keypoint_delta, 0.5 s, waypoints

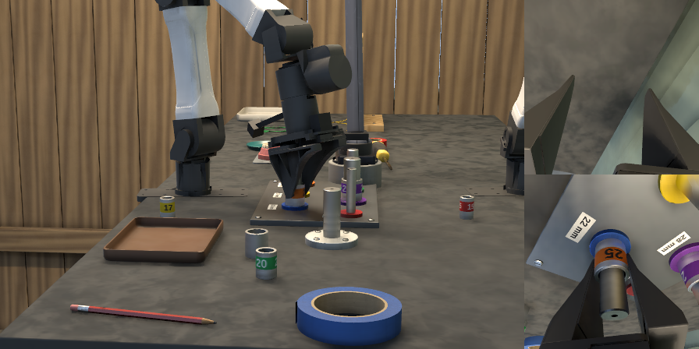R 53 308 1395, 18 97 -18, 72 0 70, 31. L 467 237 1216, -1 100 1, 100 1 2, 75. Camera 349, 0 20 98, 100 0 0

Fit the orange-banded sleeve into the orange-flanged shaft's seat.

R499485500509499508495498494
